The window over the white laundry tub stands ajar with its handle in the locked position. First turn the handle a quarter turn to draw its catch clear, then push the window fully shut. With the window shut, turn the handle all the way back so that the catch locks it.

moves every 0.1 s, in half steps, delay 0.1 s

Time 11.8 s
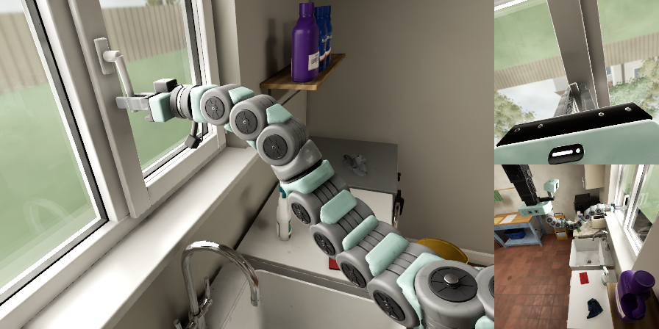C527 R429542421410504543457494410018e529579369

R475496468482494509500e488500490
Re490498489
hold
hold
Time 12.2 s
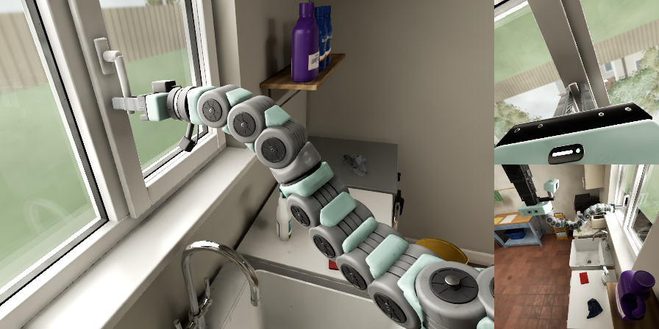C527 R429542421410504543457488411019e528579369

hold
R479506475496494502536
R481506480504494500500
R484508486507494496500
R484508490507494496500
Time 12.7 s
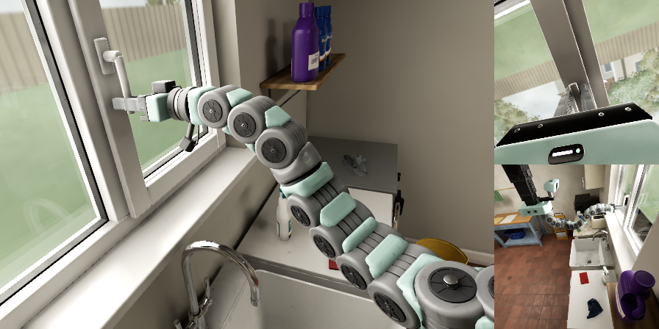C527 R429542421410503542457493410018e529580370

R486506494507496496500
R497508504507498496500
R517506503
R536504491
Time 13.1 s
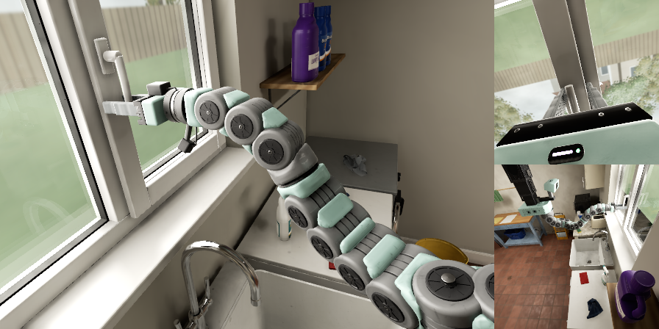C527 R428543419409503541459500409055e529581371

R558502478
R575498463e574522541
R589498458e578520553
R590502460e581514551
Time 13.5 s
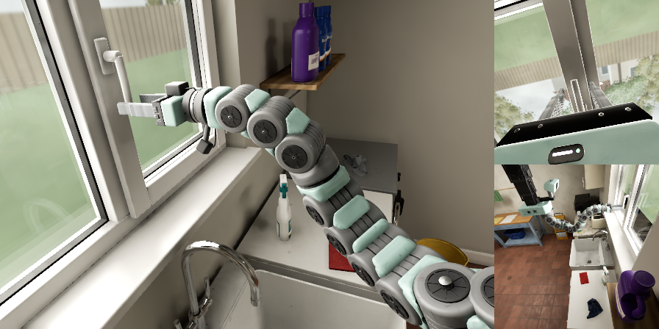C527 R441543415409503541459500409055e543585379

R577498466e573502540
R556500474e554500529
R531500487
R512500496
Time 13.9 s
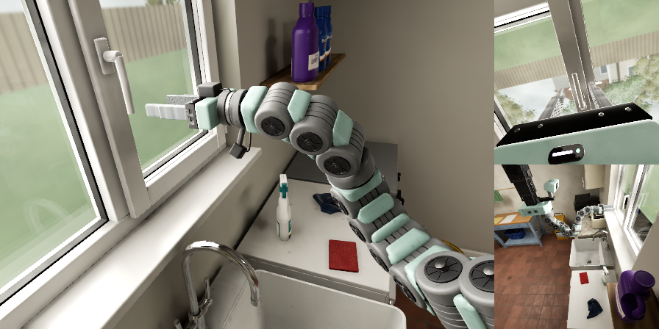C527 R456542408409503541459500409055e554585385

hold
hold
R500500500
hold
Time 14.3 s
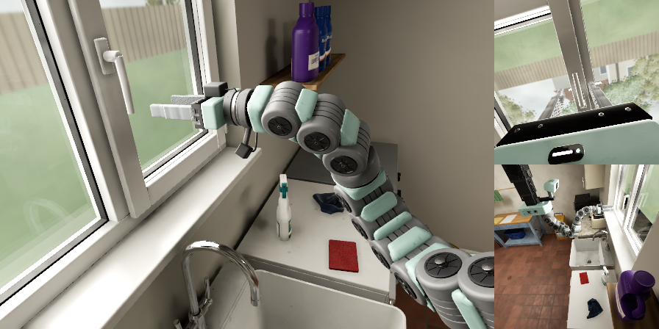C527 R456542408409503541459500409055e555585385

hold
hold
hold
hold
